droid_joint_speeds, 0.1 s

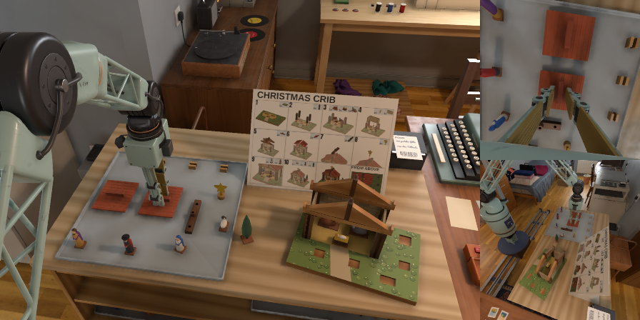R joints -6 47 83 0 50 95, 922 94 44, 0 0 -100, 100 1 0, 30. Torso joints 17. Base. Camera 185 -286 888, 73 13 -67, 16 -99 -2

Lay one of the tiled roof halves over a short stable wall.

[0.00, 0.01, -0.01, 0.00, 0.01, 0.00, 1.00, 0.000, 0.000, 0.000, 0.00]
